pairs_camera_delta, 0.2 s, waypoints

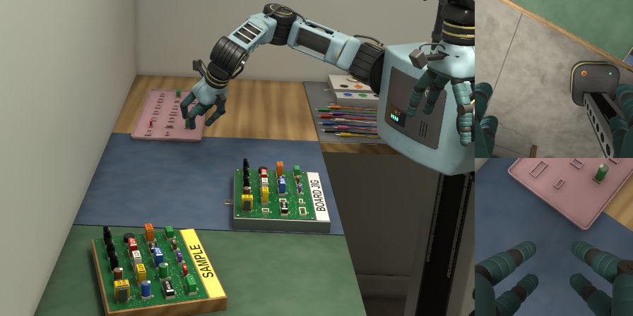R -101 -102 1831, -36 64 68, 78 -19 60, 32, tips 19 -24 131, 19 24 131, -19 24 131, -19 -24 131. L 337 -58 1159, -5 91 41, -44 -38 81, 112, tips 19 66 131, 19 -66 131, -19 -66 131, -19 66 131. Base. Camera 755, 5 -91 -40

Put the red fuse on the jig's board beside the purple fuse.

R: position x=-39 y=-24 z=+51 rotation rx=-0.4 ry=+9.7 rz=+5.1 grip=-1 thumb thumb_x=+0 thumb_y=+0 thumb_z=+0 index index_x=+0 index_y=+0 index_z=+0 middle middle_x=+0 middle_y=+0 middle_z=+0 ring ring_x=+0 ring_y=+0 ring_z=+1 | L: position x=+0 y=+0 z=+0 | base forward=+0 left=+0 turn_left=+0.0
